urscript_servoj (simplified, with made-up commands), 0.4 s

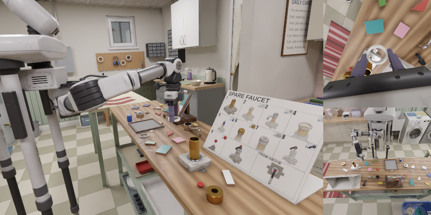R joints 72 104 -78 101 -73 99 -114, 698 -157 176, -1 0 -100, 56 83 -1, 52. Torso joints 623. Base. Camera 465 -913 439, 22 94 -26, 97 -24 -6
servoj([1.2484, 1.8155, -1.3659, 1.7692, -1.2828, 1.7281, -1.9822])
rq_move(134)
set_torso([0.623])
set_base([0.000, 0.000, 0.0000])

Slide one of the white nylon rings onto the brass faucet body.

servoj([1.2761, 1.7845, -1.4100, 1.5614, -1.3579, 1.7343, -2.1785])
rq_move(157)
